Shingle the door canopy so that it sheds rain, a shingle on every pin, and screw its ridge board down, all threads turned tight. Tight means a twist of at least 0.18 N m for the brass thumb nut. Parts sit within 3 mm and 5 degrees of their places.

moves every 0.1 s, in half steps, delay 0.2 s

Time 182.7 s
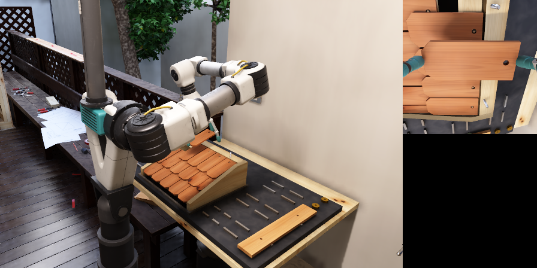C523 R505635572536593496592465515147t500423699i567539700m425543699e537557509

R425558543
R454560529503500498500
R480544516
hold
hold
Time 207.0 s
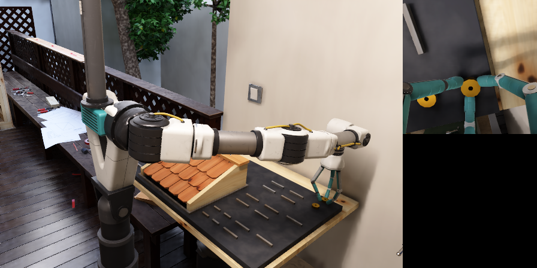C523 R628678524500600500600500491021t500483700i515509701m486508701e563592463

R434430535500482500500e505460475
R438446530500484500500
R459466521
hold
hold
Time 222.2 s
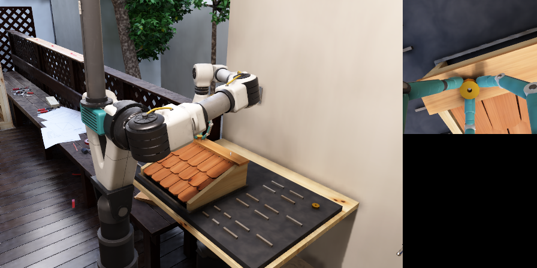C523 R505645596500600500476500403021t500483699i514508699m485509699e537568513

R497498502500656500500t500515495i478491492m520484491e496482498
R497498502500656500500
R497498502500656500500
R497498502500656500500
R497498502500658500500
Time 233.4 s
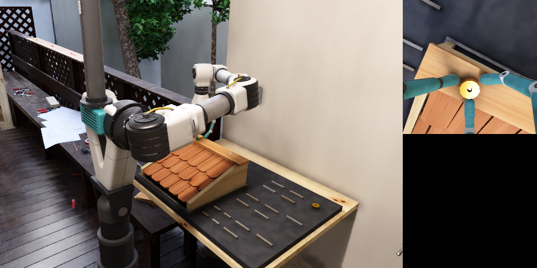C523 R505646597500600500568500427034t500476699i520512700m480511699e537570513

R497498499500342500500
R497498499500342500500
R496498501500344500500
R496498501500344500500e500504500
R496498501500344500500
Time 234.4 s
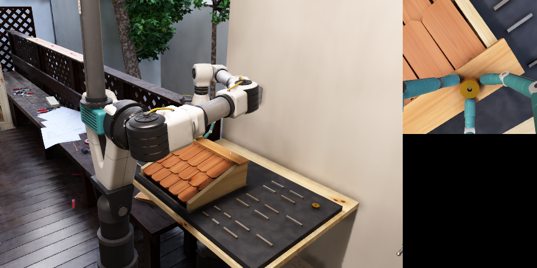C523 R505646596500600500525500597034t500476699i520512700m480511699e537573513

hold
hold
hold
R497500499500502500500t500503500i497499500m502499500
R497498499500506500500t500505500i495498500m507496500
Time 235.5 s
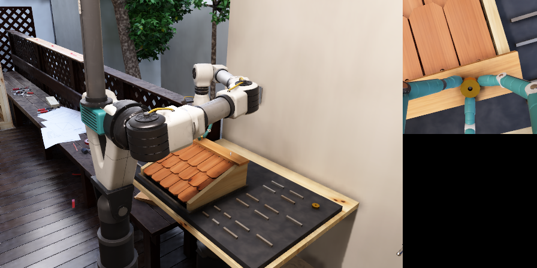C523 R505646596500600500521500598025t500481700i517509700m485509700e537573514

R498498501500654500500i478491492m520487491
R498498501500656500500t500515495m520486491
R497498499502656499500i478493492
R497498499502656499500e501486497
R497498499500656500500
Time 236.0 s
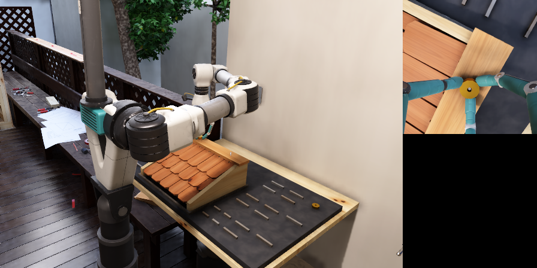C523 R505646597499600500587501550021t500483699i515507699m486509699e537573514

R497498499500656500500
R497498499500656500500
R497498499500656500500
R497498499500656500500
R497498499500658500500t500514495i478494492m519486491
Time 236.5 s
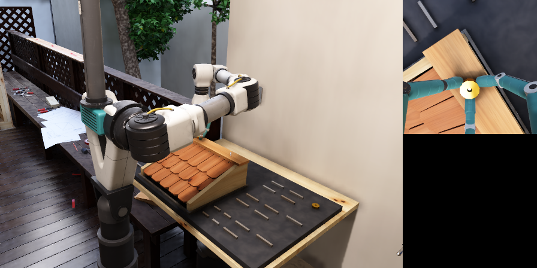C523 R505646597500600500588500453021t500483699i515508699m485509699e537570513

R497498499500658500500
R496498501500656500500
R496498501500656500500
R496498501499656498500
R496498501499656498500
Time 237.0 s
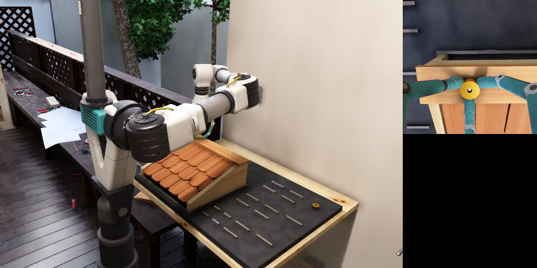C523 R505646597500600500506500400021t500484698i514509699m484509699e537569513

R496498501500656500500
R496498501500656500500t500513496i479492492m521487491e496484501
R496498501500656500500
R497496502500656500500
R497498502500658500500
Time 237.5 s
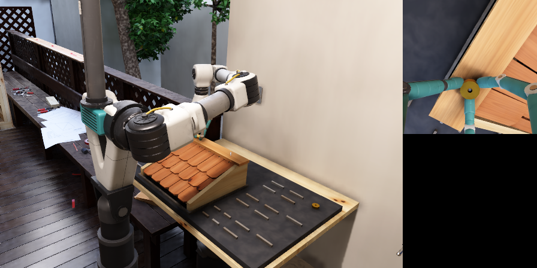C523 R505646596500600500418500442021t500484698i514509699m484509699e536566513

R497498502500658500500
R497498502500658500500m522487491
R497498502500656500500
R498498504499648498500
R498498504499612498500
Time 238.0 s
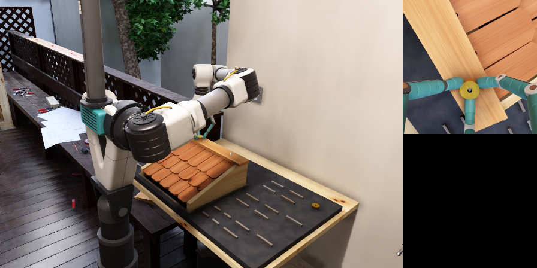C523 R505646596500600500408500539021t500484698i514509699m485509699e535563513

hold
hold
hold
hold
hold
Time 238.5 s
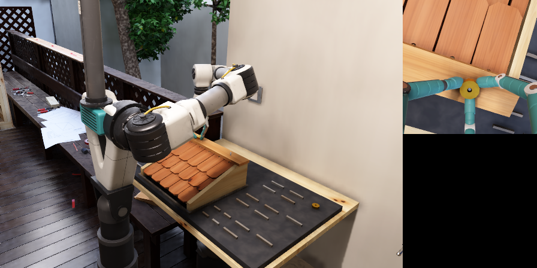C523 R504646596500600499453501588021t500483699i514509699m485509699e534561514

R498496501502496499500t500510497i483495494m517490493
R498496501502486499500t500503499i494498498m506497498
R498498501502448499500t500499500i501500500m499500500
R498498501500406500500t500499500i501501500m499501500
R498498501500372500500t500499500i501501500m499501500
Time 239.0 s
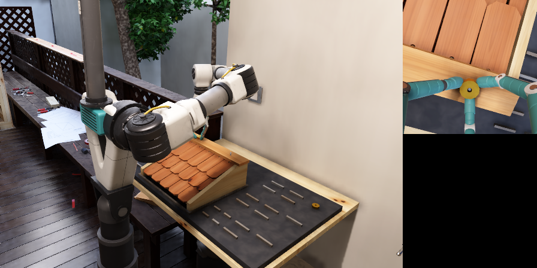C523 R504646596500600500453500588022t500483699i514509699m485509699e534561514

R498498501500356500500t500499500i502501500m499502500
R498498501500350500500t500498500i503501500m498502500
R497498499500348500500i502501500
R499498498500348500500
R497500499500346500500t500499500i501501500m499500500
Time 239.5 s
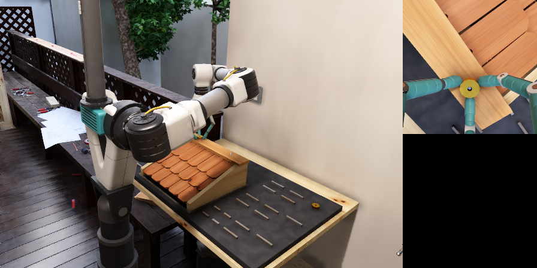C523 R505646597500600500406500534028t500480699i517511699m482510699e535563513

R497498499500346500500t500499500m499500500
R497498499500346500500t500498500i502500500
R497498499500346500500m499501500
R497498499502346499500i501500500
R497498499502346499500
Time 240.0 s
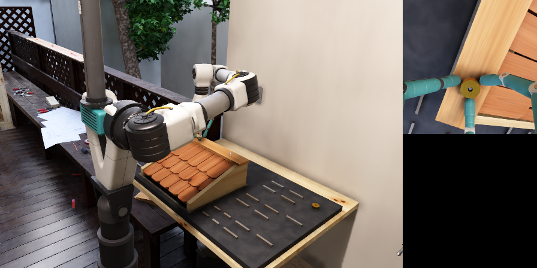C523 R505646597500600500421500439032t500478699i519512699m480511699e536567513

R497498499502348499500e501508502
R496498501500348500500
R496500501500348500500
R496498501500346500500
R497498499500346500500
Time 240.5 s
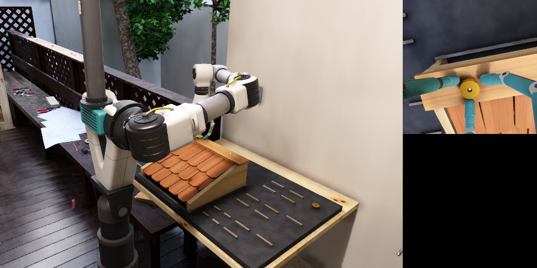C523 R505646596500600500508500400034t500477699i520512699m480512699e537569513

R497498499500346500500
R497498499500346500500
R497498499500346500500
R497498499500346500500
R496498501500346500500
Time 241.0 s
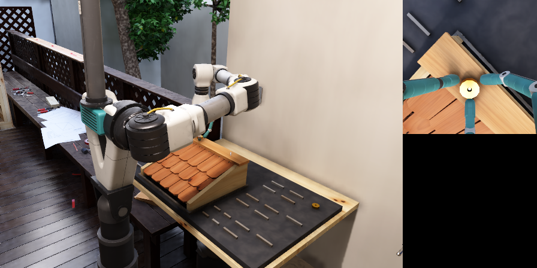C523 R505646596499600500588500453034t500477699i520512699m480512699e537571513

R497500502500346500500
R496500501500346500500
R497498499500346500500
R497498499500348500500
R497498499500354500500
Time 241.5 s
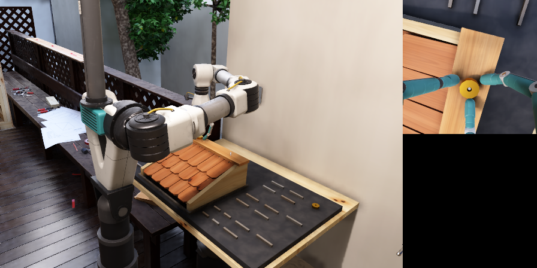C523 R505646597500600500587501549034t500477699i520512699m480512699e537573514

R497498499500392500500
R496498501500434500500
hold
hold
hold
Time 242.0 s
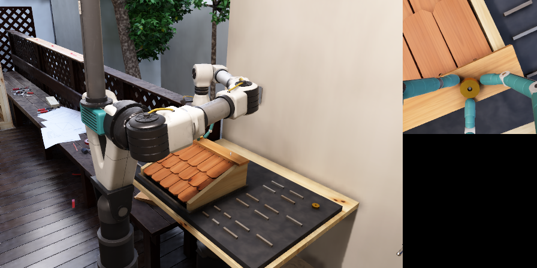C523 R505646596500600500523500597034t500477699i520512699m480512699e537574514

hold
R497498499500502500500t500502500i498499500m502499500
R497498499500504500500t500507500i493496500m507496500
R497498499500510500500t500501500i497498499m503498499
R498498501500520500500t500510497i487492495m513492495
R498498501500558500500t500518493i476486490m523486490
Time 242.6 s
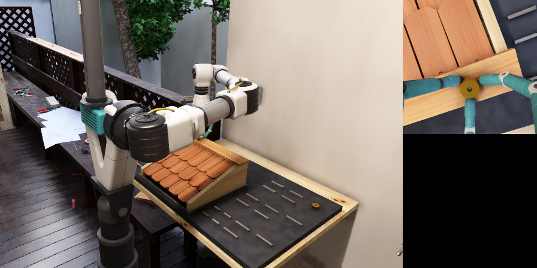C523 R505646596500600500519500598026t500481699i517510699m484510699e537574514

R497498499500596500500t500515495i481489493m519489493
R497498499500630500500t500515495i478490492m519488492
R497498499499646498500t500516495i476490491m521487491e499488498
R497498499499652498500t500517495m522486491
R497498499499656498500i475490490m522485490
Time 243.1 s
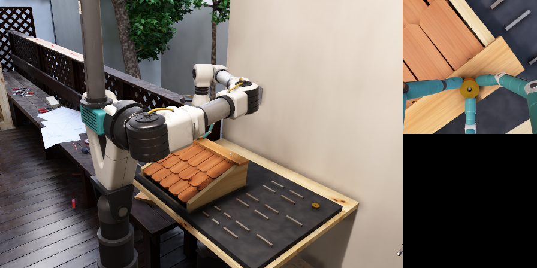C523 R505646597499600500555501583021t500483698i516507698m486509698e537574513

R497498499502656499500t500518494i474490490m523485490
R497498499502656499500i473489489m524484489
R497498499500656500500
R497498499500656500500i473489489
R497498499500658500500
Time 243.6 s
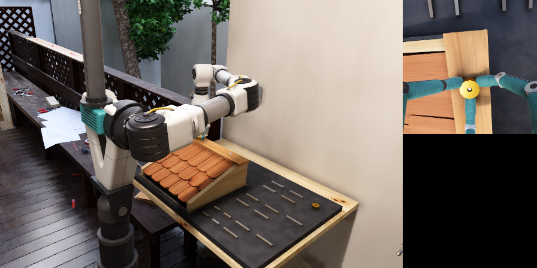C523 R505646597500600500600500498020t500483698i515507698m486509698e537572513

R497498499500658500500
R497498499500658500500
R497498499500656500500
R496498501500656500500i473490489e496482501
R496498501500656500500
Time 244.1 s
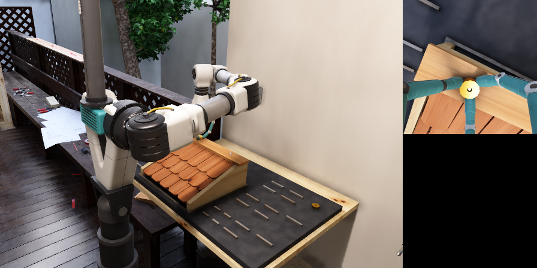C523 R505646596500600500551500414020t500483698i515507698m486509698e537570513

R496498501500656500500
R496498501500656500500
R497498502500656500500
R496498501500658500500
R497498502500658500500
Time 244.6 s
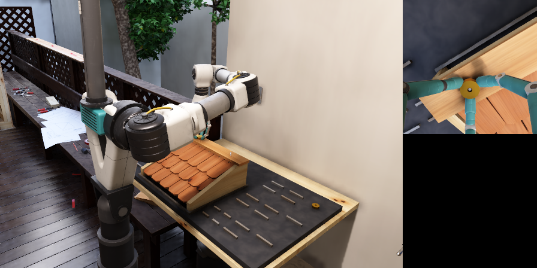C523 R505646596500600500454500411020t500483698i515508698m486509698e537567513

R497498502500650500500t500518494i471490488m525482488
R498498501500612500500t500521492i467488486m528480486
Rt500522492i464488485m529478485
Ri463490485
Ri462492484m527475485
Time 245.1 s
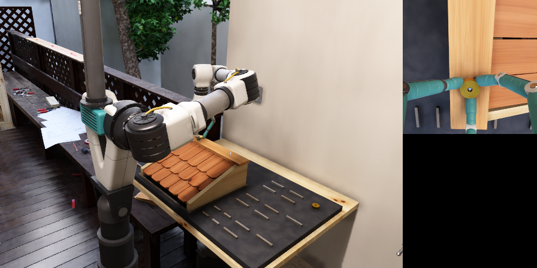C523 R505646596500600500401500488020t500484698i516506698m487510698e536565513

hold
hold
R496498501500526500500i461493484m527474485
R496498501500544500500
R497498502500546500500i461494484m526473484
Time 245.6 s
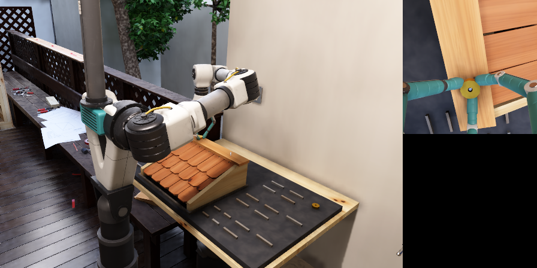C523 R505646596500600500400500501020t500484697i516505698m488511698e536564513

hold
Ri460496484m526472484
hold
hold
Ri459497484m526471484
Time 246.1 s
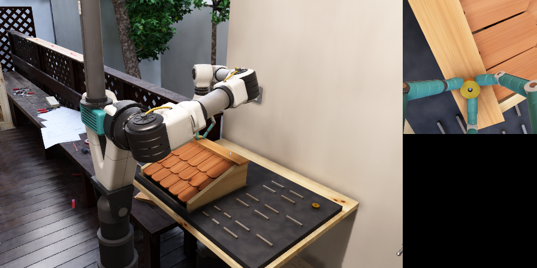C523 R505646596500600500402500521020t500484697i516505698m488511698e535564513

R497498502499504498500
R497498502499524498500i459498483m525470484
R497498502500544500500
R497498499500544500500t501523491i477483488
Rt500523492i499481499m529495489
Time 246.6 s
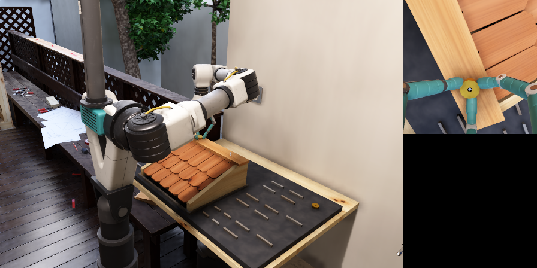C523 R505646597500600500404500527018t500484698i491514691m488507697e535563514

R486494497i504484502m523502494
Rt500518494i503486500m521502494
Rt500516495i506489501m518504496
Rt500511498i511492504m512507499
R487498499500502500500t500506499i517496506m507511502
